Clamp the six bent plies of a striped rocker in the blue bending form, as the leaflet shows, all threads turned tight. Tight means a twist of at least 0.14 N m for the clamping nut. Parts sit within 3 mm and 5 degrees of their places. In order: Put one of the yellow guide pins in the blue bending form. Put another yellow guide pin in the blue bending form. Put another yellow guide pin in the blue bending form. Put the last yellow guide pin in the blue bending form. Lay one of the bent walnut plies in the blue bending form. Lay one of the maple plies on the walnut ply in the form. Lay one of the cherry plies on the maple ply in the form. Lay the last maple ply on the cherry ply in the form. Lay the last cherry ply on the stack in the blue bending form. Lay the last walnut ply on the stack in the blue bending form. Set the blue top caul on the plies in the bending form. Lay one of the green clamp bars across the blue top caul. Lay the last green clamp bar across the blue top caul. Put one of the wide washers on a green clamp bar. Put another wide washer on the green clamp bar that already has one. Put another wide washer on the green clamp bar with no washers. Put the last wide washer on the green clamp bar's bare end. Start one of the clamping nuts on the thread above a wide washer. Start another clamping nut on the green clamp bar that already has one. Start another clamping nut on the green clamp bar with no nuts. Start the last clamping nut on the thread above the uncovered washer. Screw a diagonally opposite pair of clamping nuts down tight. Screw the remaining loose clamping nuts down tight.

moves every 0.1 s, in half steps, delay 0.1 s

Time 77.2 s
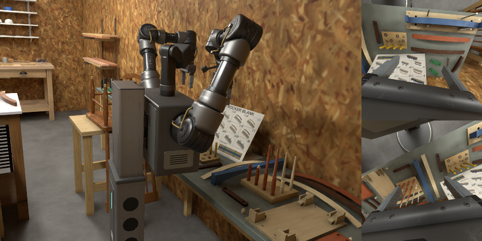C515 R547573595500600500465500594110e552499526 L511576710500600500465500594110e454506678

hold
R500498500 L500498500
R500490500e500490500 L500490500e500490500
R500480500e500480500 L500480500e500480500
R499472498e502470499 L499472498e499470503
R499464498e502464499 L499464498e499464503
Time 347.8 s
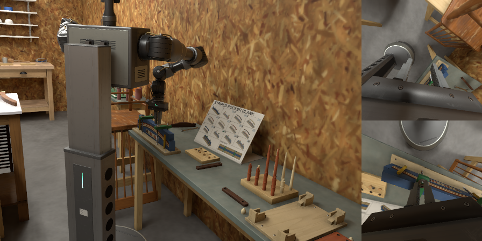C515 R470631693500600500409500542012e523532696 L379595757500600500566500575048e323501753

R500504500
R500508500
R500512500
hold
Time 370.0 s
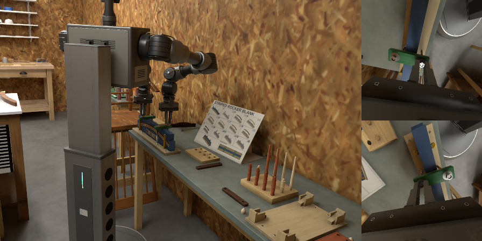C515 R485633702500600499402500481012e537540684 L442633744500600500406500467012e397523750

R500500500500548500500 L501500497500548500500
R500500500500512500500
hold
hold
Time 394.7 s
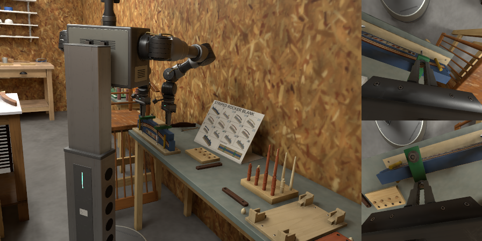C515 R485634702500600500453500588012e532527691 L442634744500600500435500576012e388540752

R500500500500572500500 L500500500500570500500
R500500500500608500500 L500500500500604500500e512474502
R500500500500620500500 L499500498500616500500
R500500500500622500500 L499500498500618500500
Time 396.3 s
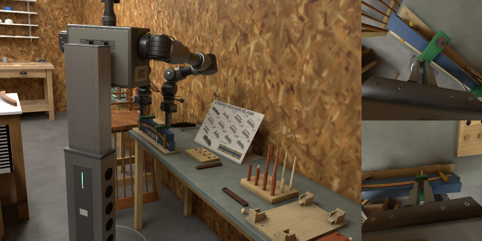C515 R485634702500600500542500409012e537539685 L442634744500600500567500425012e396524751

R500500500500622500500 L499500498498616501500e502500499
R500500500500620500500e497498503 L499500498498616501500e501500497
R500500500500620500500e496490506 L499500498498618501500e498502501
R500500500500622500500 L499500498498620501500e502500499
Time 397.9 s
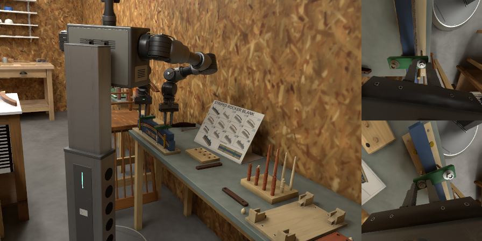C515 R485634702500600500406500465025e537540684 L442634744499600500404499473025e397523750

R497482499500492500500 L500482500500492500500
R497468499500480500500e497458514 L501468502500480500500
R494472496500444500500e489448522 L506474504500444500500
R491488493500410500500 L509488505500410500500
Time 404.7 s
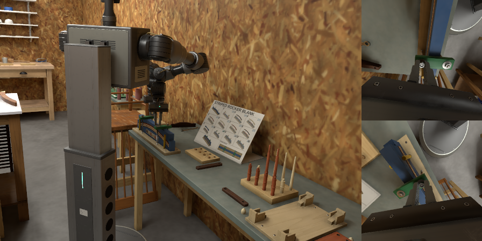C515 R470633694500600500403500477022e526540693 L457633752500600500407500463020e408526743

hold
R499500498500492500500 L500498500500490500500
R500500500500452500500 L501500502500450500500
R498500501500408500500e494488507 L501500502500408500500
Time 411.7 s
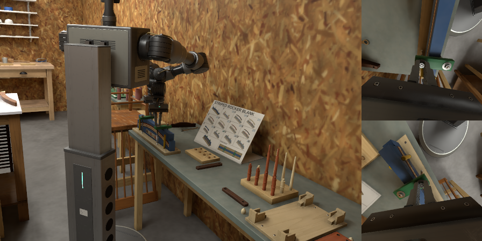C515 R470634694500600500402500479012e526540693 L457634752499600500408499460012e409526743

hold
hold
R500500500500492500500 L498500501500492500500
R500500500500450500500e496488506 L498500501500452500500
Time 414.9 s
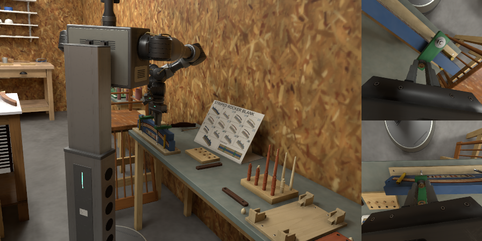C515 R470634694500600500433500575020e520528698 L457634752500600500419500559020e401544744

R500500500500500500480 L500500500500500500480
hold
hold
hold
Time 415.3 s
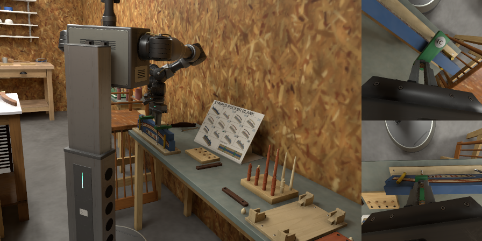C515 R471634694500600500433500575012e520528698 L457634752500600500419500559012e401544744

hold
hold
R498498501500526500500 L502498499500526500500
R498500501500572500500 L502500499500572500500
R498500501500606500500 L502500499500606500500e510472503
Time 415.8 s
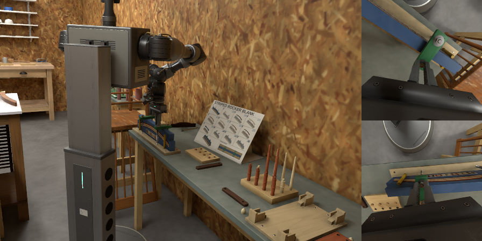C515 R471634694500600500452501588012e521529698 L457634752500600500435500576012e401543744

R498500501500620500500 L502500499500618500500
R498500501501622502500 L502500499498622501500
R498500501501620502500e508512493 L502500499498620501500
R498500501500620500500 L501500497500618500500
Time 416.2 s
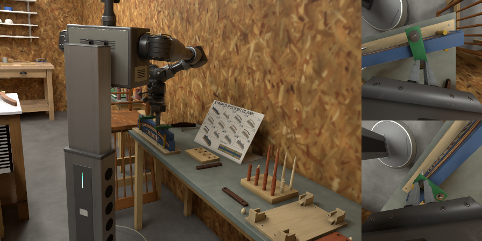C515 R471634694500600499536500593012e523532696 L457634752499600500516500599012e403537745

R498500501500620500500 L501500497500618500500e514466498
R499500503502620499500 L501500497498620501500
R499500503502622499500 L501500497498622501500
R499500503500622500500 L501500497498622501500
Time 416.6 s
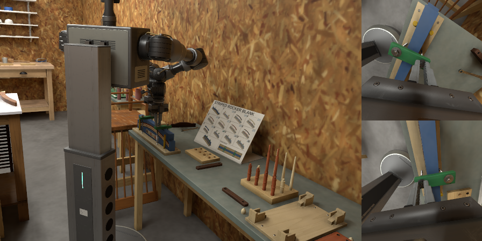C515 R470634693500600499594500533012e524535695 L457634752499600500585500552012e406530744

R499500503502620499500e505510496 L501500497498620501500e509480494
R499500503502620499500 L501500497498618501500e503492497
R499500503502620499500 L501500497498620501500e499500498
R499500503502620499500 L501500497498620501500e497504499
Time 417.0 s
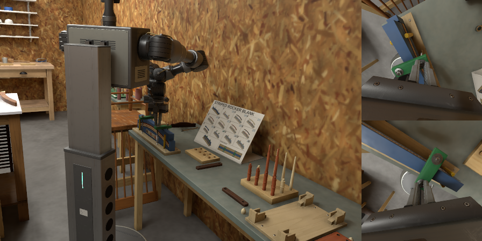C515 R470634694500600499586500449012e525538694 L457634752500600500595501467012e407528744

R501500502500620500500 L499500498498618501500e496502500
R501500502500622500500 L499500498498620501500e502500499
R501500502502622499500 L499500498498620501500e502500499
R501500502502620499500e496490506 L499500498498620501500e501498497
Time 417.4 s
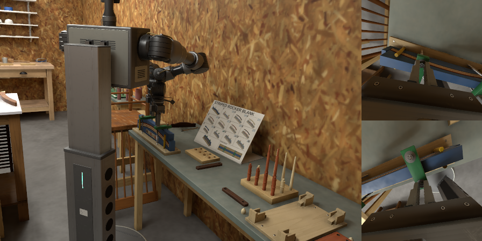C515 R470634694500600499516499401012e526541693 L457634752500600501537501407012e407528744

R501500502502620499500 L499500498498620501500e502500499
R501500502500620500500 L499500498498620501500e497500499
R500500500500618500500 L499500498498618501500e498504501
R500500500500618500500 L499500498498618501500e498504501
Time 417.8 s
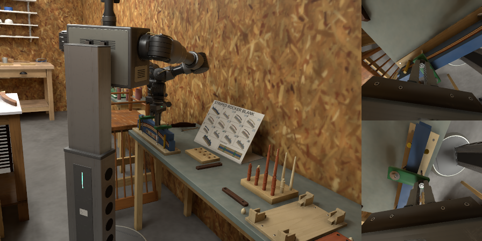C515 R470634694500600500435500424012e526540693 L457634752500600501452500412012e407528744

R500500500500618500500e499504498 L499500498498618501500
R500500500500594500500e497494503 L499500498498592501500
R500500500500548500500 L500500500498548501500
R500500500500512500500
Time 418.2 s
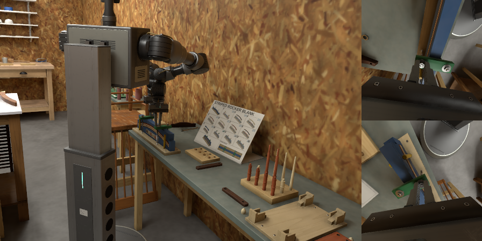C515 R470634694500600500403500477012e526540693 L457634752500600500409500458012e408526743

L500500500500502500500
hold
hold
R500500500500500500510 L500500500500500500510
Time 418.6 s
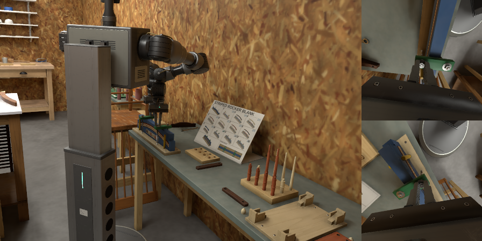C515 R470634694500600500402500478012e526540693 L457634752500600500409500459012e408526743

R500500500500500500508 L500500500500500500508
hold
hold
R500498500500492500500 L500498500500490500500
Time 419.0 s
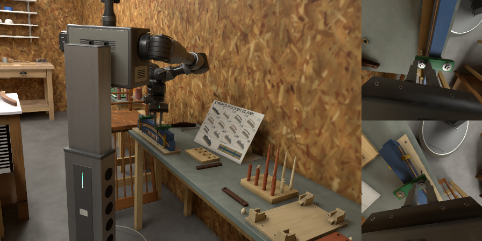C515 R470634694500600500402500478020e526540693 L457634752500600500409500459020e409526743

R500498500500452500500 L500498500500450500500
R500500500500408500500 L500500500500408500500
R497500499500384500500e489486509 L498500501500384500500
R498500501500380500500 L497500499500380500500
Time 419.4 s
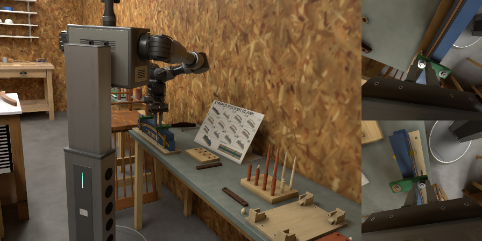C515 R470634694500600500428500430020e525539694 L457634752500600500444500417020e406530744

R500500500500378500500 L498500501501380502500
R502500499500380500500e494484507 L499500498501380502500
R501500497500380500500 L502500499502380499500
R499500498500380500500 L502500499502380499500
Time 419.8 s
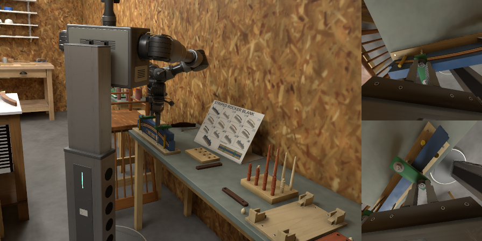C515 R470634694500600500507500400020e524536695 L457634752500600500528500404020e403537745

R498500501500378500500 L500500500500380500500
R498498501500380500500e492486507 L500500500500380500500
R500500500500380500500 L500500500501380502500e496518495
R502500499500382500500 L499500498501380502500e497508497
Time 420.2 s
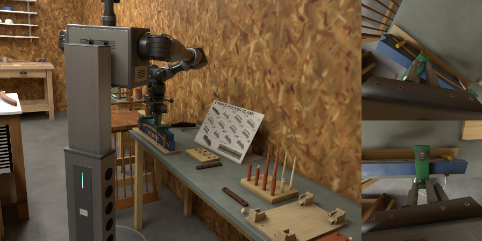C515 R470634694500600499581499442020e522533696 L457634752500600500592500460020e402542744

R500500500501380502500 L499500498500380500500e498504501
R500498500500378500500 L500500500500380500500e498498501
R500500500500380500500 L500500500500380500500e504498500
R500500500500382500500 L500500500503382501500e499500498
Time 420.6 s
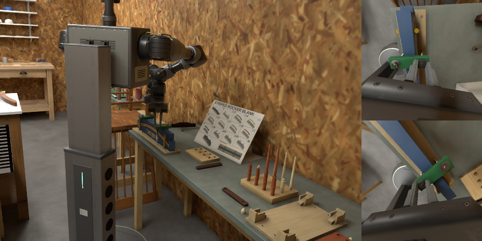C515 R470634694500600500597500525020e521530698 L457634752500600500589500545020e402542744

R500500500501382502500 L500500500501380502500e499498498
R500498500500382500500e504502499 L500500500500380500500e500498500
R499500498500380500500 L500500500500382500500e498502501
R499500498500380500500 L499500498500380500500e498504501
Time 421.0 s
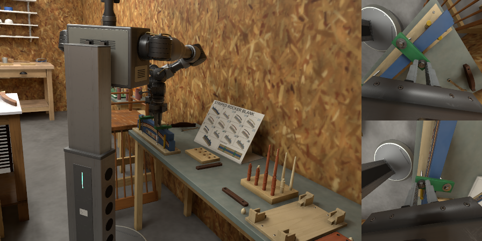C515 R470634694500600500543500590020e520530698 L457634752500600500523500597020e402543744

R500500500500382500500 L500500500500380500500e500498500
R498500501500380500500e504504499 L500500500500380500500e502498499
R500500500500378500500e510514494 L500498500501380502500e501502497
R502500499500388500500 L499498498501388502500
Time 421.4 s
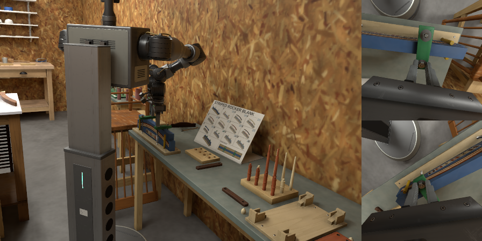C515 R470634694500600500459500591020e521530698 L457634752500600500440500580020e402543744

R502500499500430500500 L502500499500430500500
R500500500500472500500 L500502500500472500500
L498500501
hold
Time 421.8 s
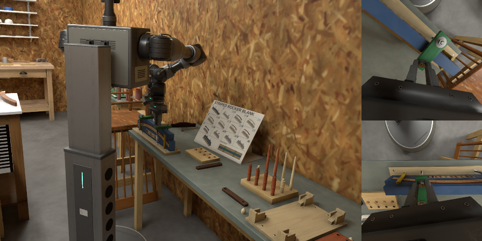C515 R470634694500600500433500574020e521529698 L457634752499600500418500558020e402545744

hold
R500500500500500500480 L500500500500500500480
hold
hold
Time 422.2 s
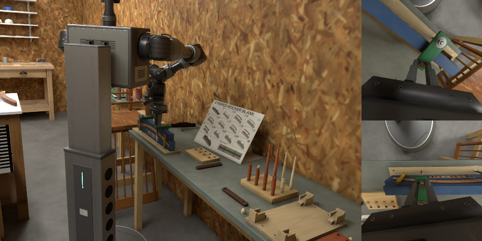C515 R470634694500600500433500574020e520529698 L457634752499600500418499558013e402545744

hold
hold
hold
hold
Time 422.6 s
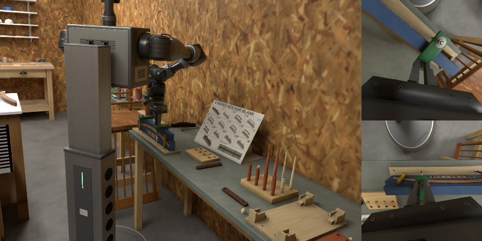C515 R470634694500600500433500574012e520529698 L457634752499600500418500558012e401545744

hold
R498498501500526500500 L499500498500526500500
R498500501500572500500 L499500498500572500500e506478504
R498500501500606500500 L501500497499606498500
R498500501500620500500 L501500497499618498500
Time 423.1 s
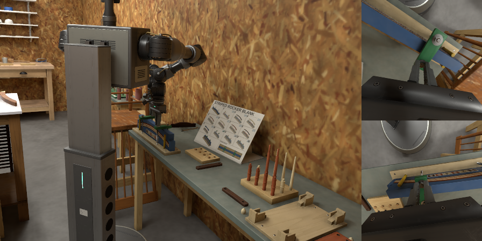C515 R470634694500600500460500592012e521531697 L457634752499600500442500581012e402541744

R498500501500622500500 L501500497500620500500
R498500501500620500500e507510495 L501500497500618500500
R499500503500622500500 L501500497498620501500
R499500503502622499500 L501500497498620501500e514468497
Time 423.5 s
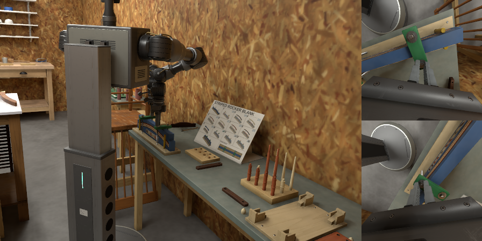C515 R470634694500600499545501589012e523534696 L457634752500600500524500597012e404536745

R499500503502620499500 L501500497498620501500
R499500503502620499500 L501500497500620500500
R499500503502622499500e505510496 L501500497500620500500
R499500503502622499500 L501500497498620501500
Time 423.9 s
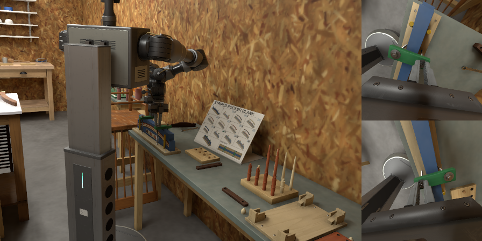C515 R470634694500600499597500523012e524537695 L457634752500600500590500544012e407530744

R499500503500622500500 L501500497498620501500e505490496
R499500503500620500500 L501500497498620501500e497502499
R499500503502620499500 L501500497498620501500e497504499
R499500503502622499500 L499500498498620501500e497500499
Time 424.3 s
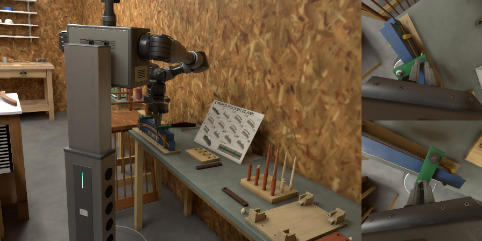C515 R470634694500600499580500440012e525540693 L457634752499600500591501460012e407528744

R501500502502620499500 L499500498498618501500e500504500
R499500503500620500500e498490505 L499500498498620501500e499502498
R501500502500620500500 L499500498498620501500e502502499
R501500502500620500500e498498501 L499500498498620501500e501498497
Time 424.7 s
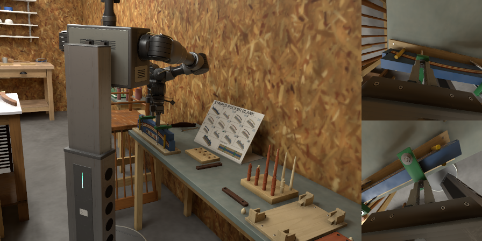C515 R470634694500600499505500400012e525539693 L457634752500600500528501404012e407529744

R500500500500620500500 L499500498498618501500e504496499
R500500500500622500500 L499500498498620501500e502498499
R500500500500622500500e493494505 L499500498498620501500e501500497
R500500500499620498500 L499500498498618501500e506496498
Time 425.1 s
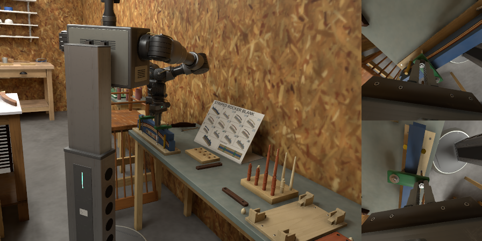C515 R470634694500600500427500432012e526540693 L457634752500600500445500416012e407528744

R500500500500594500500 L499500498498594501500
R498500501500548500500 L499500498498550501500
R498500501500514500500
hold
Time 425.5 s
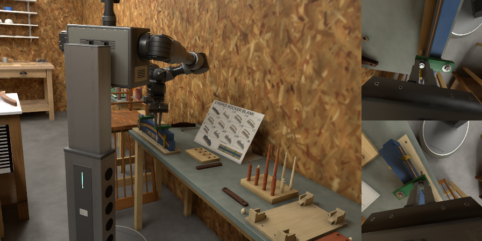C515 R470634694500600500402500479012e526540693 L457634752500600500410500457012e408526743

hold
R498500501500500500510 L499500498500498500510
R500500500500498500508 L499500498500498500508
hold
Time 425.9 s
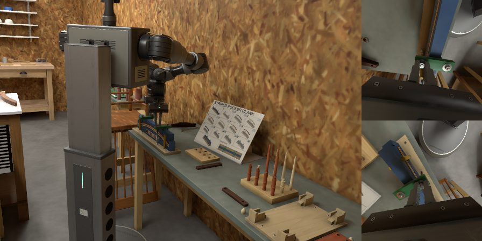C515 R470634694500600500402500480012e526540693 L457634752500600500410500457019e408527743

L501498502
R500500500500492500500 L501498502500492500500
R500500500500452500500e496488506 L501498502500452500500
R500498500500408500500 L500500500500408500500
